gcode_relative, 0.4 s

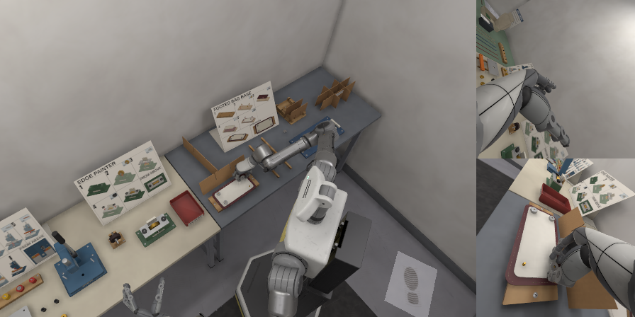R 451 -331 44, 0 -2 -100, 79 62 -1, 24, tips 15 30 134, 26 70 135, 6 71 135, -11 45 66. L 508 451 488, 57 -81 17, -82 -57 2, 104, tips 9 10 133, 25 -112 135, 7 -113 135, -11 -113 131. Base. Camera 146 596 1735, 19 -51 -84, -91 -41 4

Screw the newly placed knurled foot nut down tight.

T1 G91 G1 X0.6 Y-2.7 Z0.0 A-0.3 B0.1 C35.9 S24.5
T1 M100 (index) -1.0 0.8 -0.1
T1 M100 (middle) 1.0 -0.5 0.0
T1 M100 (ring) 0.0 -0.8 2.6
T2 G91 G1 X0.5 Y0.3 Z-0.3
